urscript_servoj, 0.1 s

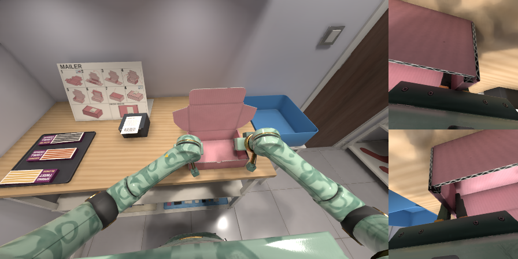R joints 19 39 -30 122 51 -100 75, 463 -241 44, 55 1 -84, 2 100 3, 12. L joints 36 5 -59 99 39 -116 97, 467 -7 26, 54 0 -84, 1 100 0, 9. Torso joints 360. Base. Head -5 49. Camera 133 -6 544, 66 -5 -75, -8 -100 0
servoj([0.3247, 0.6808, -0.5274, 2.1370, 0.8882, -1.7412, 1.3053]) # right
rq_move(227) # right
servoj([0.6333, 0.0806, -1.0300, 1.7335, 0.6860, -2.0168, 1.6947]) # left
rq_move(234) # left
set_torso([0.360])
set_base([0.000, 0.000, 0.0000])
set_head([-0.0812, 0.8506])

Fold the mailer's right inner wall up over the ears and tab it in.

servoj([0.3224, 0.6760, -0.5369, 2.1106, 0.8665, -1.7281, 1.2952]) # right
rq_move(235) # right
servoj([0.6367, 0.0903, -1.0496, 1.7132, 0.6625, -1.9708, 1.6894]) # left
rq_move(237) # left
set_torso([0.359])
set_base([0.000, 0.000, -0.0006])
